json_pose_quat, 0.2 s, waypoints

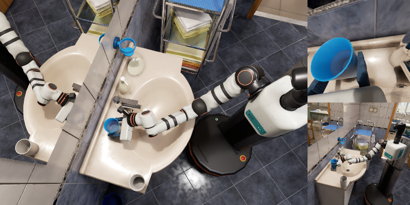R 661 -354 914, 72 -48 -50, -56 -83 1, 67. Camera 621 2 1984, -17 -30 -94, -88 48 0
{"arm": {"position": [0.661, -0.354, 0.914], "rotation": [0.148, 0.830, -0.251, 0.476], "gripper": 0.067}}

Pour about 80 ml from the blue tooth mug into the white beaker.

{"arm": {"position": [0.659, -0.335, 0.944], "rotation": [0.144, 0.830, -0.253, 0.476], "gripper": 0.057}}
